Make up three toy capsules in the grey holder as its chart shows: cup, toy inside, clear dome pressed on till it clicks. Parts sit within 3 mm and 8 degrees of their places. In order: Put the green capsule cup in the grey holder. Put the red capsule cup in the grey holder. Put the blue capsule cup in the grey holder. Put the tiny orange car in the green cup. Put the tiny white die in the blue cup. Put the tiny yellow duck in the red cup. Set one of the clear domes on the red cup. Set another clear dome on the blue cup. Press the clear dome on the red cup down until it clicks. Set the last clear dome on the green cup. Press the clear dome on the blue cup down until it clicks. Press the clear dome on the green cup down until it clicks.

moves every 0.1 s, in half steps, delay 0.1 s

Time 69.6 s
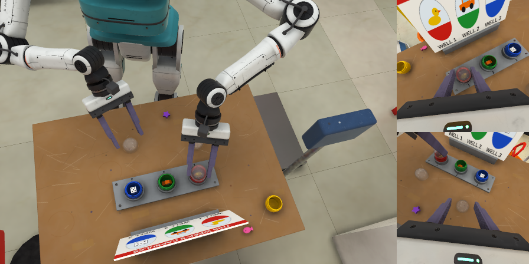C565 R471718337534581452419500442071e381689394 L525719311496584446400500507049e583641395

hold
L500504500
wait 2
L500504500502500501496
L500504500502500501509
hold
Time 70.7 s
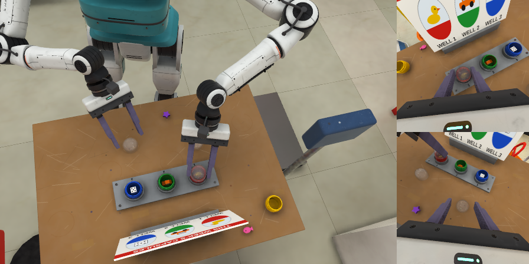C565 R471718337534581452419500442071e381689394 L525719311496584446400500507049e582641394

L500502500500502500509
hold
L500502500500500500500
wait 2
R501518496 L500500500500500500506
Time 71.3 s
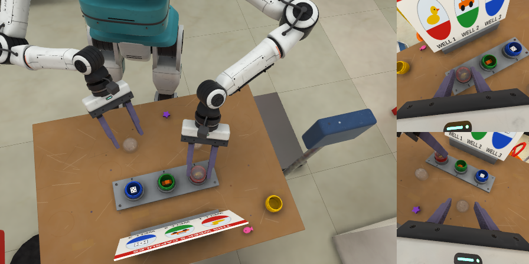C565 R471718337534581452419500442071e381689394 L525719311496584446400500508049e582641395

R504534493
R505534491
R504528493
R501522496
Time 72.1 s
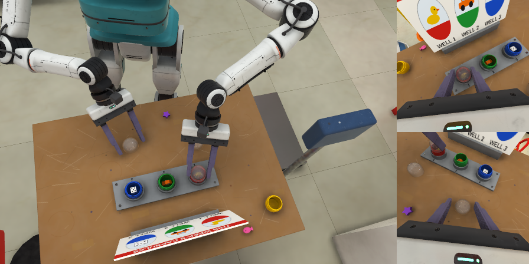C565 R472727335534581452419500442071e382691396 L525719311496584446400500508048e582641395

R498500499 L500500500500500500509
hold
hold
hold
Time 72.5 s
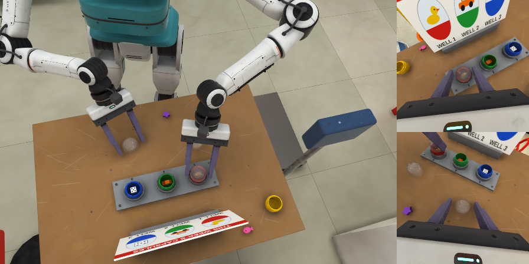C565 R471727335534581452419500442050e382691396 L525719311496584446400500508058e582641395

hold
L500496500
L501476498
L499456497
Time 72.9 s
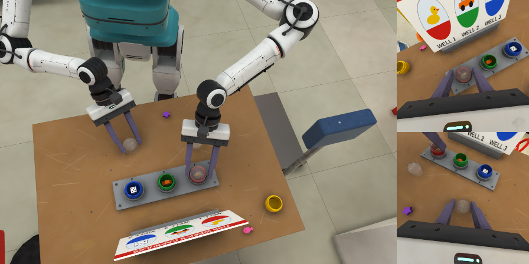C565 R471727335534581452419500442049e382691396 L525718311496584446400500508057e583640395

L499462497
L501480498
hold
L500498500
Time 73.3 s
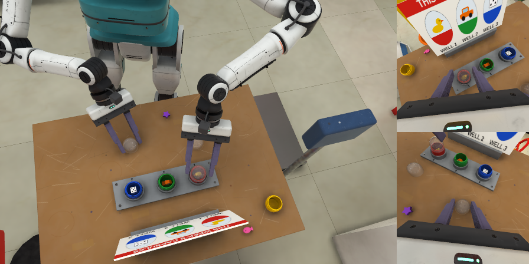C565 R471727335534581452419500442049e382691396 L525712311496584446400500508057e583639395

L500500500500500500460
L500500500500500500460
L500500500500500500460
hold
hold
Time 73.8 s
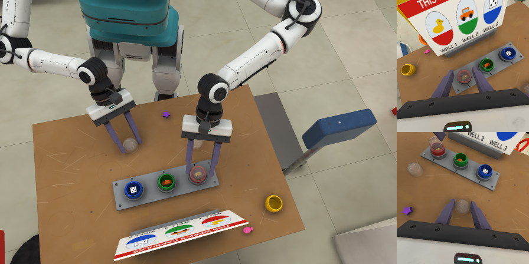C565 R471727335534581452419500442049e382691396 L525712311496584446400500508052e583639395

L500500500500500500461
hold
hold
hold
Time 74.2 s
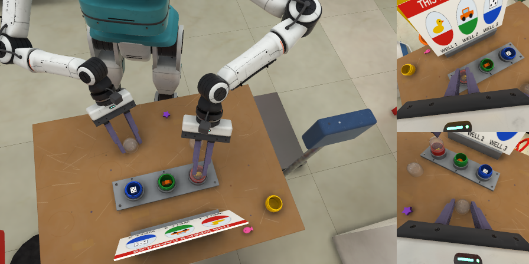C565 R471727335534581452419500442049e382691396 L525712311496584446400500508013e583639395

hold
L500502500
L500508500
L499514502
L499514502
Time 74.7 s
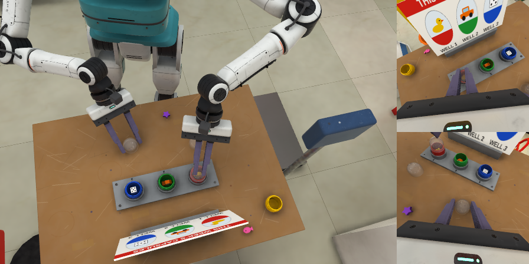C565 R471727335534581452419500442049e382691396 L525713311496584446400500508013e583639395

L500512500
L501514503
L503518503
L503522503e499498497
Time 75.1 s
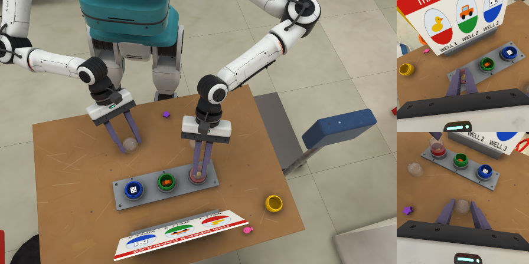C565 R471727336534581452419500442049e382691396 L525714311496583445400500508013e583640395

L503526505
L503530505
L504532506
hold
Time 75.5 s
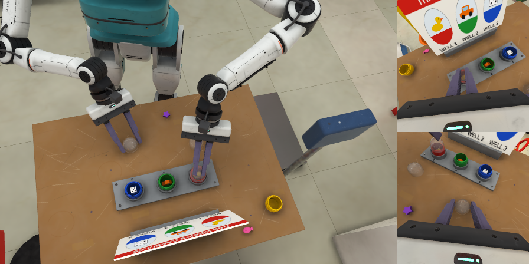C565 R471727336534581452419500442049e382692396 L525714311495582443400500508013e583639395

hold
hold
L503532505
R501504496
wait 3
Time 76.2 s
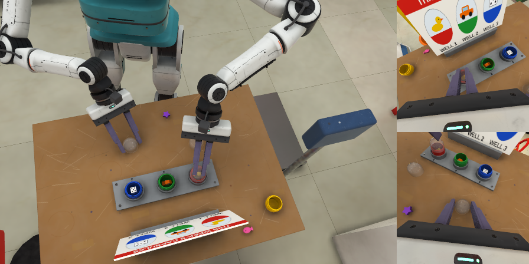C565 R471727336534581452419500442049e382692396 L525714311495582443400500508013e583639396

R503474491 L501510498
R504448480 L497492497
R509438454 L496486518504502499500
R513440429 L496486551500506500540
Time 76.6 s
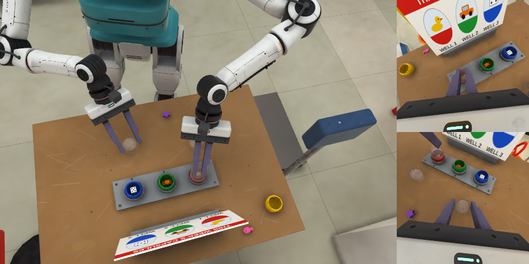C565 R472719330534581452419500442049e384688391 L524712312496584446400500509013e583638396

R517456411 L499502580500510500540
R518476401 L500516589500514500540
R517496398 L498522588500516500540e535502560
R517510406 L498524582502516501540
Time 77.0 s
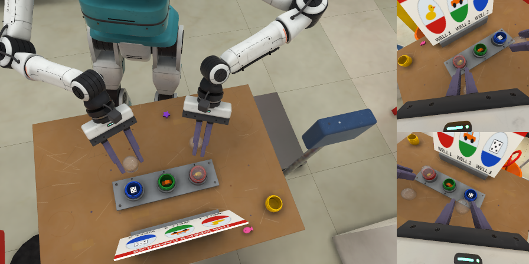C565 R476712309534582453419500442049e394678382 L524715331490584446402500518016e591639408

R513520430 L497522565502512501540
R507524454 L499520546500508500532
R502516475 L500512525500504500500
hold
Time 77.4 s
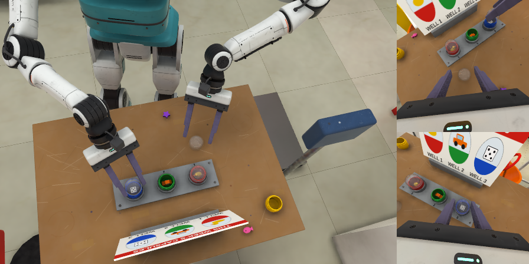C565 R478716298534581453419500442049e401674380 L524718342487584447403500525070e594640415

hold
hold
hold
R500502500
R499502502
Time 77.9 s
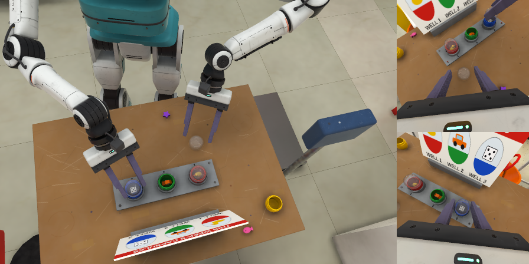C565 R478716298534581452419500442049e401674380 L524718342487584447403500525070e594640415

hold
hold
hold
R499506502
R499510502
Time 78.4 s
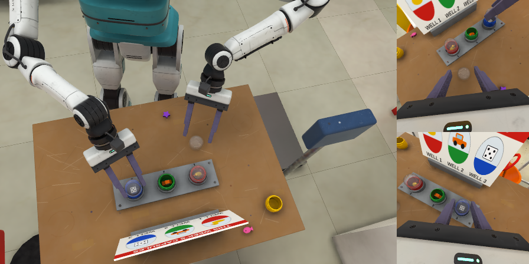C565 R478717298534581452419500442049e400675380 L524718342487584447403500525070e594640415

R500510500
R500508500
R500508500
R500506500
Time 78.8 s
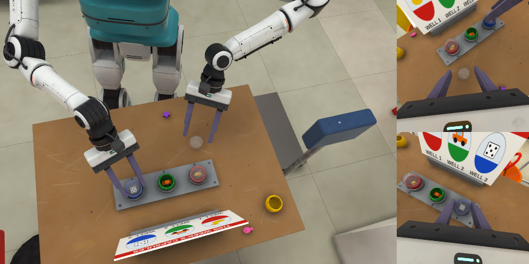C565 R478719298534581452419500442049e400676381 L523718342487584447403500525070e594640415

R500506500
L500502500
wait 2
R500506500500500500496
R500506500500500500509
hold
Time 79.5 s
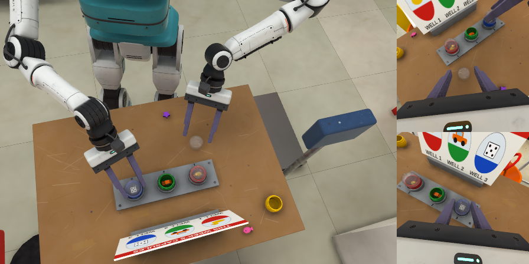C565 R478719298534581452419500442049e400676381 L523718342487584447403500525070e594640415

hold
R499508502
hold
hold
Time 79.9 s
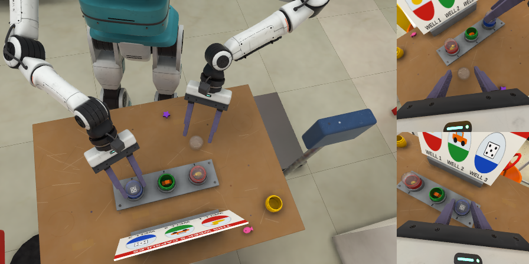C565 R478719298534581452419500442049e400676381 L523719342487584447403500525070e594640415

R500502500502500501509
hold
hold
hold
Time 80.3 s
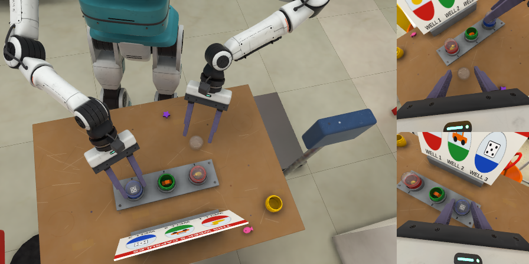C565 R478719298534581452419500442050e400676381 L523719342487584447403500525070e594640415

R500502500500500500506 L499518496
L499534491
R500500500 L497534491
L497528491
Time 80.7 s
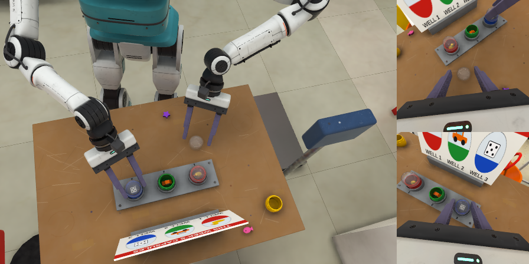C565 R478719298534581452419500442049e400676381 L523724340487584447403500525070e593642412

L499522496
L501516498
hold
L500502500
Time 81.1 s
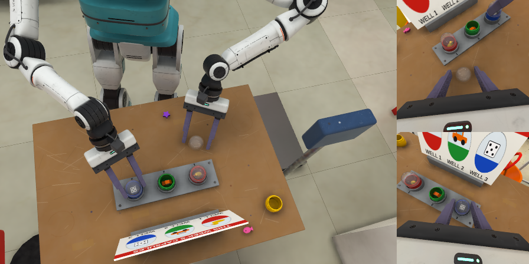C565 R478719298534581452419500442049e400676381 L523728340487584447403500525070e592643411

R500500500500500500510 L500500500500500500476
R500500500500500500509
hold
L500500500
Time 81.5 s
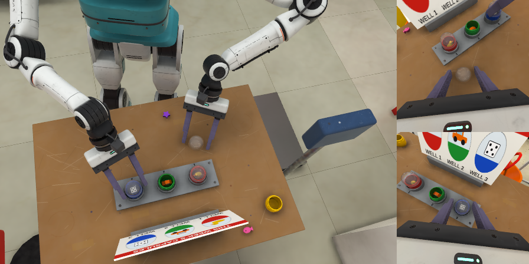C565 R478719298534581452419500442059e400676381 L523728340487584447403500525070e592644411

hold
hold
R500496500
R501476498
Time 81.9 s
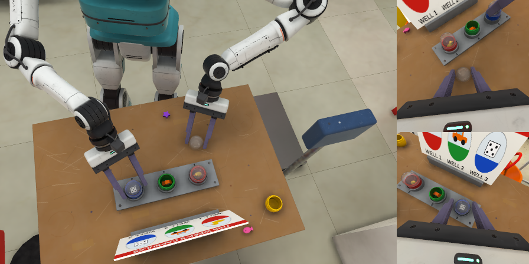C565 R478719299534581452419500442058e400676381 L523728340487584447403500525049e592644411

R501456498
R503462499e504490495
R500480500
R500492500
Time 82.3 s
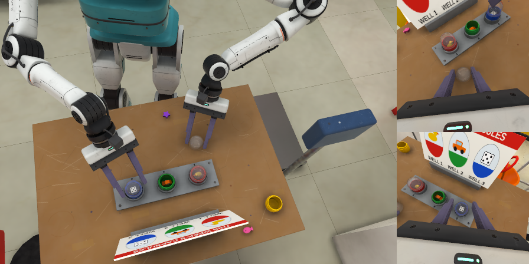C565 R478712298534581452419500442058e401674380 L523728340487584447403500525049e592644411

hold
hold
R502502501500500500460
R502500501500500500460
R500500500500500500460
